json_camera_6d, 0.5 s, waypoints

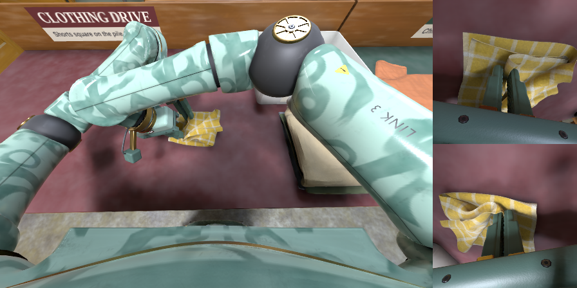R -115 -28 437, 37 22 90, -93 16 34, 2. L -93 -95 479, 33 63 70, 94 -15 -31, 8. Base. Head 0 62. Camera 404, 0 -47 -88
{"right": {"position": [-0.115, -0.028, 0.437], "rotation": [0.070, 0.962, -0.266, -0.927, 0.161, 0.337], "gripper": 0.002}, "left": {"position": [-0.093, -0.095, 0.479], "rotation": [0.086, -0.763, 0.641, 0.940, -0.151, -0.306], "gripper": 0.008}, "base": [0.000, 0.000, 0.000], "head": [0.001, 1.083]}

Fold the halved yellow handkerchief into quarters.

{"right": {"position": [-0.115, -0.028, 0.437], "rotation": [0.070, 0.961, -0.267, -0.928, 0.161, 0.337], "gripper": 0.002}, "left": {"position": [-0.113, -0.095, 0.481], "rotation": [0.036, -0.758, 0.651, 0.996, -0.027, -0.087], "gripper": 0.022}, "base": [0.000, 0.000, 0.000], "head": [0.001, 1.083]}
